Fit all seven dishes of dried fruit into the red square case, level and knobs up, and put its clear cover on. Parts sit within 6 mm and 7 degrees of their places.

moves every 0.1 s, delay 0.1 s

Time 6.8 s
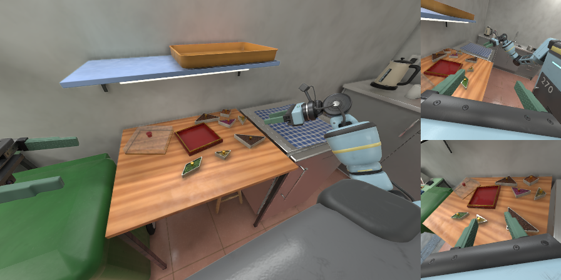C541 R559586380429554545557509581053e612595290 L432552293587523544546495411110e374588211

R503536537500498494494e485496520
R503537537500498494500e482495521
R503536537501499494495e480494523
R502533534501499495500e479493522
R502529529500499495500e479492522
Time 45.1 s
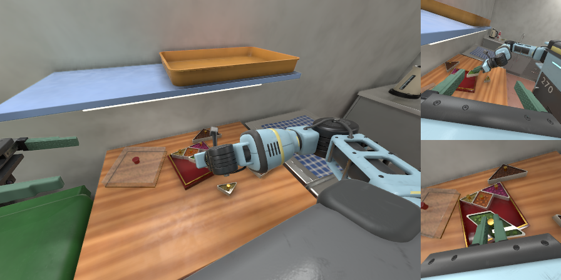C541 R493609349476568569594501533013e582563324 L432552293587523544546495411110e374588211

R508500524499517500500
R509500524499517500500
R509501523500518500500
R508502521500517500500
R507504519500514500500
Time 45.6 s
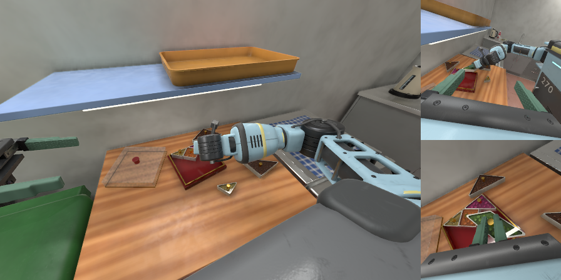C541 R498609363502569573600500497013e573565325 L432552293587523544546495411110e374588211

R505507514500510500500e490500501
R504508509500507500500
R502506504
R500505501500501500500
hold
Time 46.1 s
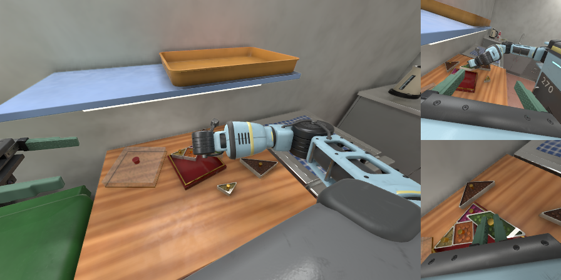C541 R501613369513569572598500483013e570566325 L432552293587523544546495411110e374588211

R500500500
hold
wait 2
R500506500
R499512499
R499517499
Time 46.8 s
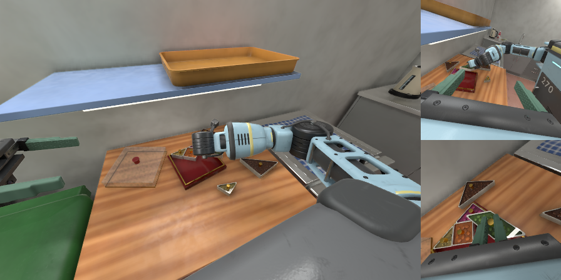C541 R501614369513569572598500482013e570566325 L432552293587523544546495411110e374588211

R499518500
R500518500
R501517501
R501514502
R502511502
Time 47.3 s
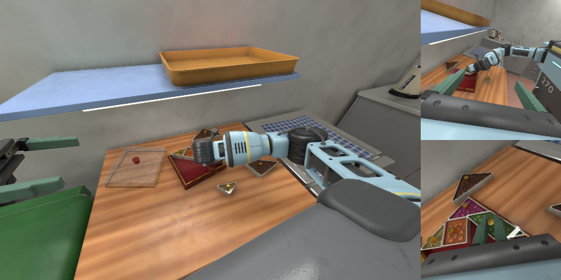C541 R501624369513569572598500482013e569572324 L432552293587523544546495411110e374588211

R502507501
R501504501
hold
hold
hold
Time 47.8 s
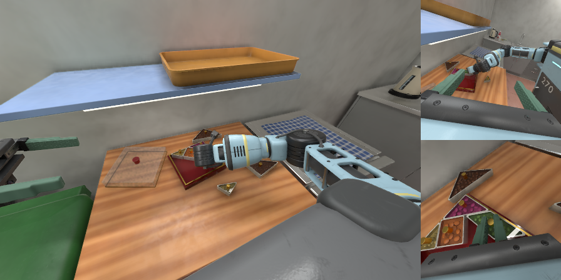C541 R501627370513568572598500482013e569573324 L432552293587523544546495411110e374588211

R502502502500500500513
hold
hold
hold
R499497499
R499492497
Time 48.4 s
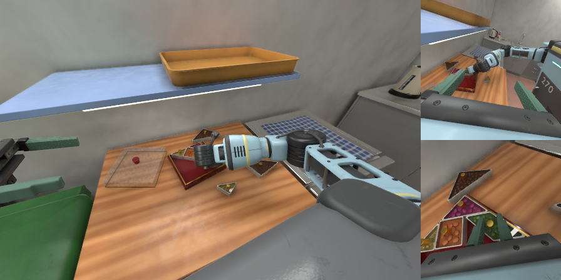C541 R501627370513568572598500482026e569573324 L432552293587523544546495411110e374588211

R501481495
R504470492
R512468488500502500503e511483503
R525475485500504499500e519478503
R536487483500506499500e527481499
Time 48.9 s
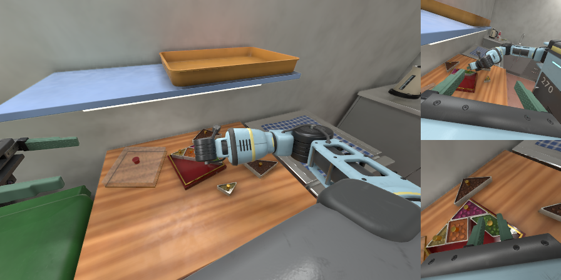C541 R503616366513568572598501481029e572568325 L432552293587523544546495411110e374588211

R545498483500507500500e534491494
R549504483500507500505
R550508483499507500500
R550506484500508500503
R549507484500508499500
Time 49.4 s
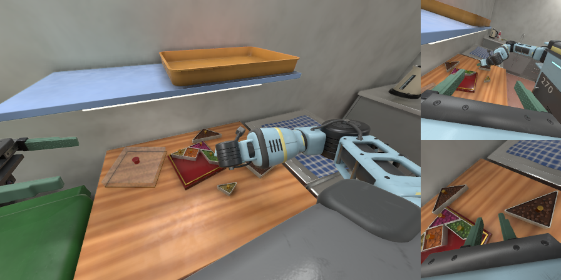C541 R529614356523569569595501468037e595563319 L432552293587523544546495411110e374588211

R546507484500507499500
R542506485500506500500
R533505488500505500500
R522503493500504499500e514494491
R512501496500502499503
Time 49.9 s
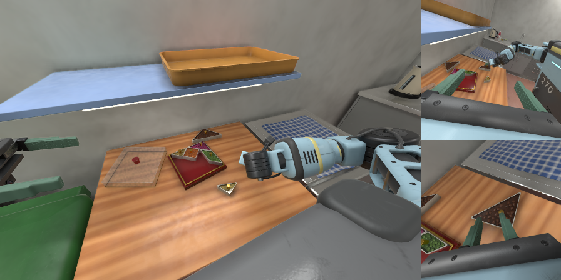C541 R550617349530568567591501459037e608562311 L432552293587523544546495411110e374588211

R506500499500501500500
hold
R501500500
hold
hold
hold
